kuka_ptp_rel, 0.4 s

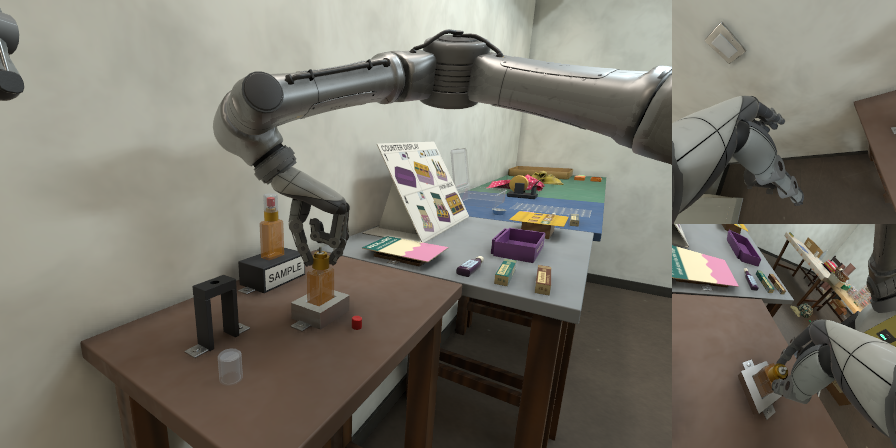R joints 97 62 -95 90 127 -109 -146, 580 -341 100, 0 0 -100, -98 -20 0, 10, tips 16 32 134, 23 68 135, 7 47 74, -11 44 65. L joints 97 44 -58 99 70 -97 72, 690 54 319, 0 0 -100, -100 0 0, 104, tips 9 10 133, 25 -112 135, 6 -113 135, -11 -113 131. Torso joints 578. Camera 446 204 292, 19 -95 -24, -98 -20 1

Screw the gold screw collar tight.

R: PTP_REL {A1 -0.02, A2 6.55, A3 -1.97, A4 -3.87, A5 14.43, A6 15.91, A7 31.38}
R: GRIP(0.0)
R: SET_thumb({thumb_x 1.3, thumb_y 0.8, thumb_z -0.2})
R: SET_middle({middle_x 0.0, middle_y 0.1, middle_z -4.5})
R: SET_ring({ring_x 0.0, ring_y 1.3, ring_z -3.7})
L: PTP_REL {A1 -0.06, A2 0.05, A3 0.00, A4 0.16, A5 -0.03, A6 0.01, A7 0.09}
